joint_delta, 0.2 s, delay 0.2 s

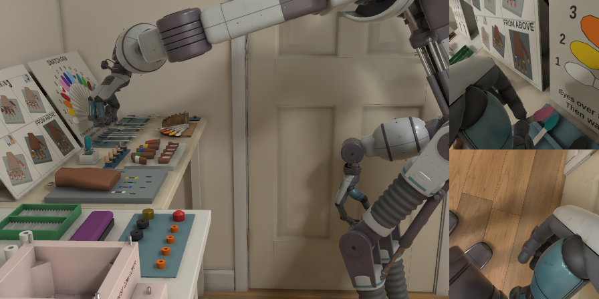R joints -9 13 -16 108 2 -75 8, 166 -155 446, -62 -13 -77, 75 17 -63, 37, tips 21 29 153, 30 87 155, 6 87 154. L joints 93 44 -79 75 46 -107 128, 802 449 838, -2 3 -100, 17 -99 -3, 0, tips 24 -46 133, 27 -70 135, 9 -54 86. Torso joints 462. Base. Camera -383 1488 1204, 55 -79 -28, -82 -57 -2

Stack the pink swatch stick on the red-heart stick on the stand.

R500500500500501500500499t500500500i500500499m500500500 L503433523396540429612500t501497499i501501499m500500500 B500500500
